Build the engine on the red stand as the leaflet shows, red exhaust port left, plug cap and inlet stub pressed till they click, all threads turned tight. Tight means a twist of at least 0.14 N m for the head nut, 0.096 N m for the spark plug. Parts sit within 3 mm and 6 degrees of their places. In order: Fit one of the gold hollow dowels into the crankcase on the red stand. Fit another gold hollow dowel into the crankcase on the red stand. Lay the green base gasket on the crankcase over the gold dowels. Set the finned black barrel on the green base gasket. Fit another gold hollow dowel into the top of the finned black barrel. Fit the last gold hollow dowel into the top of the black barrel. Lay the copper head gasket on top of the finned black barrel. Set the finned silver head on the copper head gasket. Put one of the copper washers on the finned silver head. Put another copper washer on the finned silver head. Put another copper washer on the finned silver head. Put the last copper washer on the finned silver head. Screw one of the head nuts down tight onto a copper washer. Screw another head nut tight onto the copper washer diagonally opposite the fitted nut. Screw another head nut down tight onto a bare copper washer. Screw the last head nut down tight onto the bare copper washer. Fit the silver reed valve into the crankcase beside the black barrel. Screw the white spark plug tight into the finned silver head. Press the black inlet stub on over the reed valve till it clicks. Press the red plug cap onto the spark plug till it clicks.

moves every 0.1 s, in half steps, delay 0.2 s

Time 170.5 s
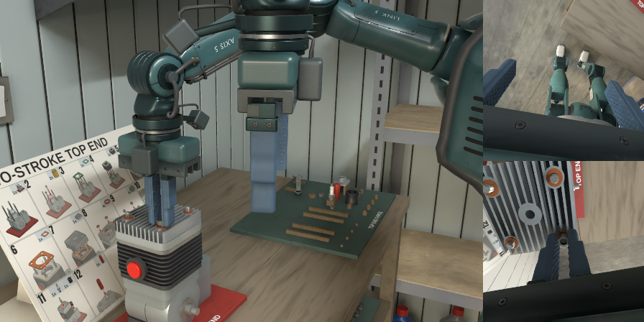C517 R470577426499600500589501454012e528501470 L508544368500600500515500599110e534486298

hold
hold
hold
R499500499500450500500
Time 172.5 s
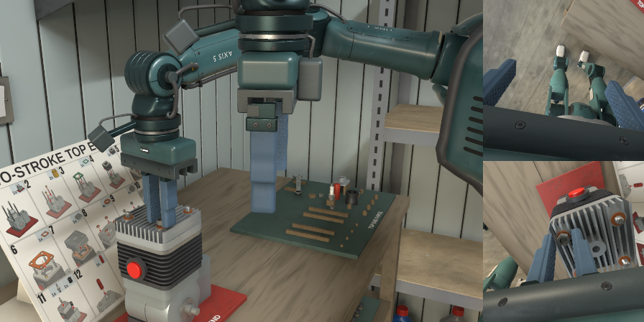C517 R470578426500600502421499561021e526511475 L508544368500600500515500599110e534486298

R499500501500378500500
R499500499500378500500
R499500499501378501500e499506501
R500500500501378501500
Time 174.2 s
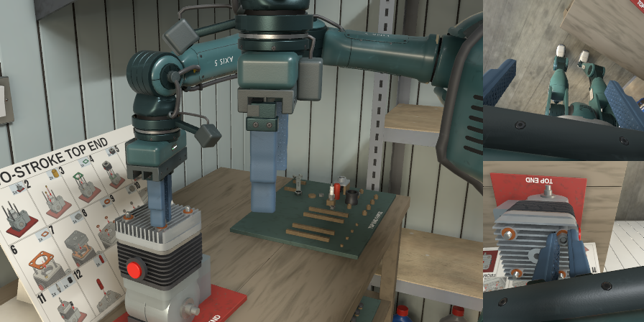C517 R470578426499600501466500406012e526515477 L508544368500600500515500599110e534485298

R500500500500618500500
R500500500499618499500
R500500500497618500500
R500500500500618500500
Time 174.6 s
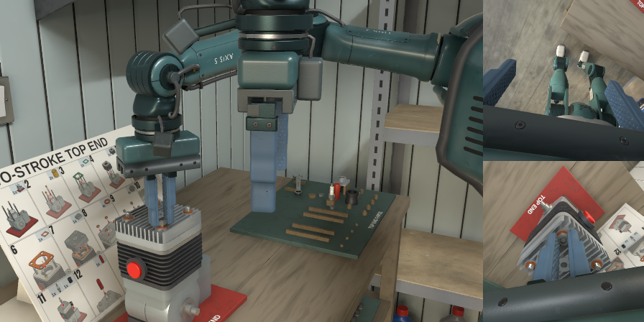C517 R470578426499600502406500465012e526514476 L508544369500600500515500599110e534486298

R500500500500618500500
R500500500500618500500
R500500500500618500500e500488494
R500500500500618500500
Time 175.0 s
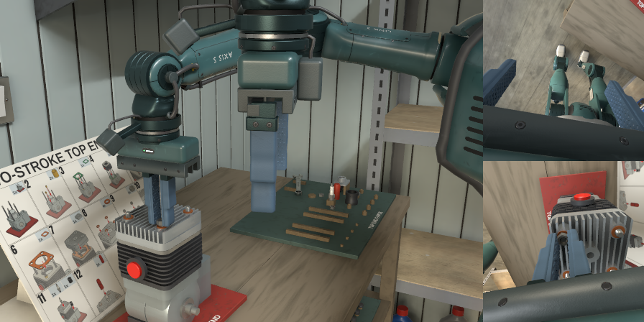C517 R470578426500600502412499548012e526512475 L508544368500600500515500599110e534486298

R500500500500618500500
R500500500500618500500
R500500500500618500500e502484493
R500500500500618500500
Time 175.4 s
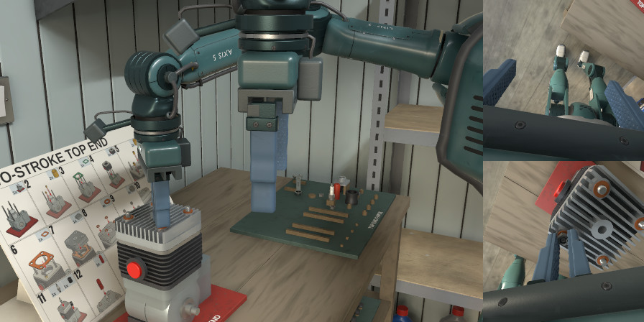C517 R470578426500600501480499598012e526510474 L508544368500600500515500599110e534485298

R500502500499618499500
R500502500499618499500
R500502500500618500500
R500502500500618500500
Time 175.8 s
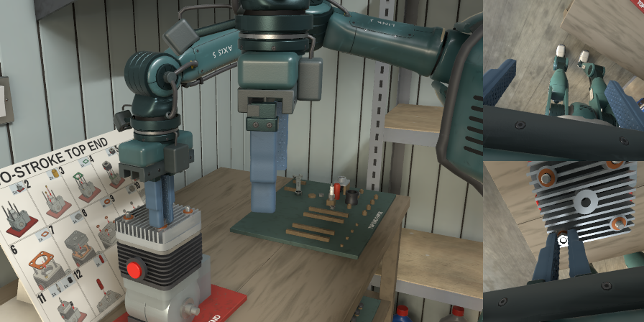C517 R470578426500600501561499579012e526507473 L508544368500600500515500599110e534485298

R500502500500618500500e504480490
R500502500500618500500
R501502501500610500500
R501502501499578499500
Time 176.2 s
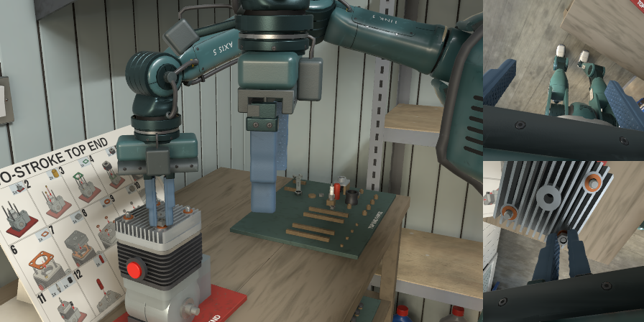C517 R470578426499600500600501505012e527504471 L508544368500600500515500599110e534486298

R501502501499540499510
R501502501501514499509
R501502501501504499500
hold
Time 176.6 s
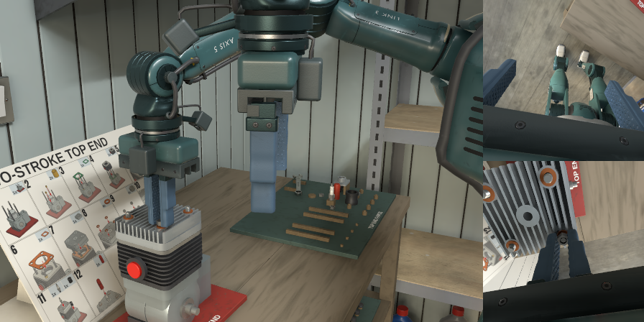C517 R470578426499600499586501449012e528501470 L508544368500600500515500599110e534486298

hold
hold
R499500499500450500500
R499500499500400500500
R500500500499380501500
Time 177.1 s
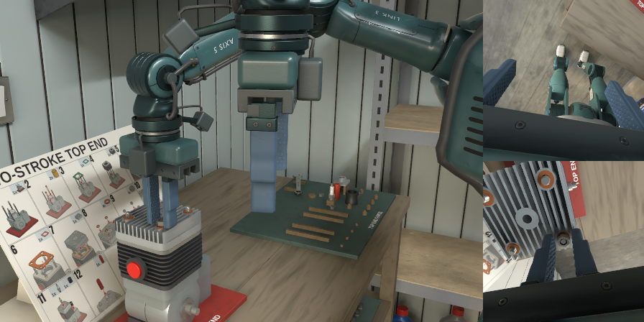C517 R470578426499600500585501448021e528501470 L508544368500600500515500599110e534486298

R499498501499378501500
R500498500500378500500
R500500500501378501500
R500500500501378501500e498510504
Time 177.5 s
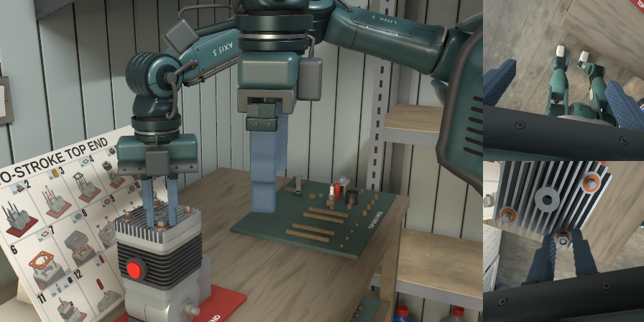C517 R470578426500600500597500524021e527505472 L508544368500600500515500599110e534486298

R500500500500378500500
R500500500500378500500
R500500500500378500500
R500498500500378500500
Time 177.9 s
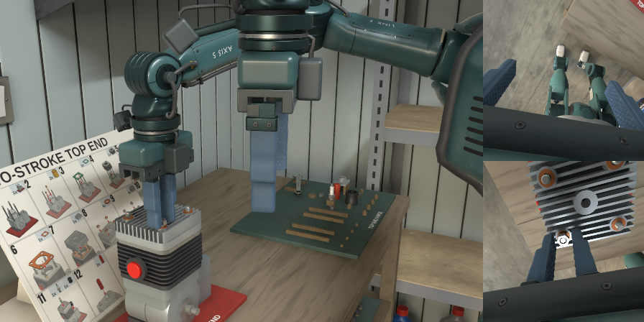C517 R470578426500600501542499591021e526508473 L508544368500600500515500599110e534486298

R500500500500378500500
R500502500500378500500e500506503
R499500499499376501500
R500500500499376501500
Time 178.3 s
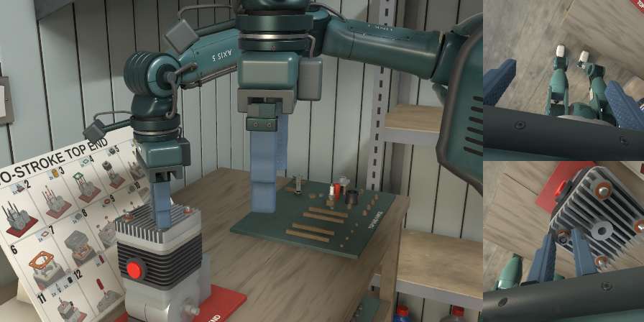C517 R470578426500600502456499590021e526511474 L508544368500600500515500599110e534486298

R499500501501378501500
R499500501501378501500
R500500500500378500500
R500500500500378500500
